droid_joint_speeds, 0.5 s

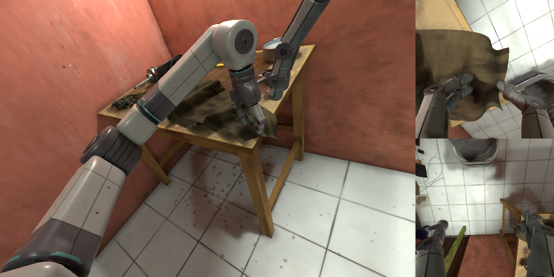R joints 158 9 -83 88 128 -103 -5, 561 69 252, 0 0 -100, 0 100 0, 126, tips 0 -75 146, 12 74 147, -12 74 147. L joints 110 46 -63 76 -101 108 -96, 731 294 21, -1 -1 -100, -54 -84 1, 42, tips 0 30 146, 12 -29 147, -12 -29 147. Torso joints 17. Camera 351 60 373, 51 60 -62, 54 -78 -31

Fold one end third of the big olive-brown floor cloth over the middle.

[0.00, 0.00, 0.00, 0.00, 0.00, 0.00, 0.00, 0.00, 0.000, 0.000, 0.000, 0.000, 0.000, 0.000, 0.000, 0.000, 0.000, -0.02, 0.00, -0.01, 0.00, -0.01, -0.02, 0.00, 0.66, 0.000, 0.000, 0.000, 0.000, 0.000, 0.000, 0.000, 0.000, 0.000, 0.000]
